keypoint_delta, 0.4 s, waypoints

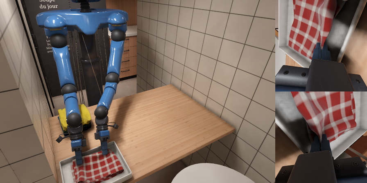R -299 793 588, 12 87 -49, 25 -50 -83, 7. L -177 797 652, 11 80 -59, -44 57 69, 4. Base. Camera 829, 1 52 86, 100 -1 0

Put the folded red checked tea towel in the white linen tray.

R500498497498505510493502500 L499501499500496497497502503 B500500500
